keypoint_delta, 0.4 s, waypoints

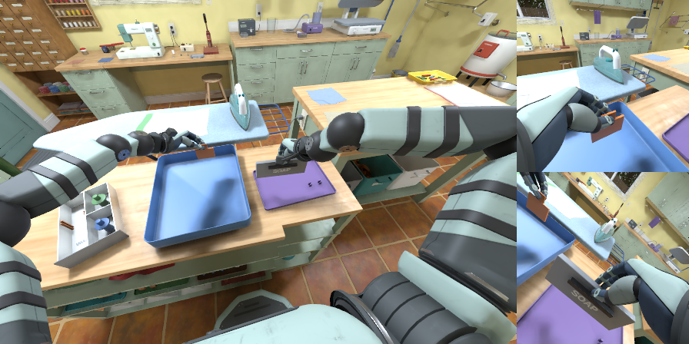R 79 408 399, -20 98 9, -14 -12 98, 7, tips 12 34 104, 18 54 107, 3 54 106, -8 34 55. L -210 424 490, 74 67 10, 15 -2 -99, 0, tips 13 -35 104, 18 -48 105, 3 -48 104, -8 -34 56. Base. Head -14 49. Camera 1407, 0 76 65, 100 0 0

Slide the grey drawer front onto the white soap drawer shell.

R501499499498499507501501493t499513495i500493498m500494498r500500500 L501499499501500496499500504t500491497i500505498m500503498r500500500 B492610627 E501500
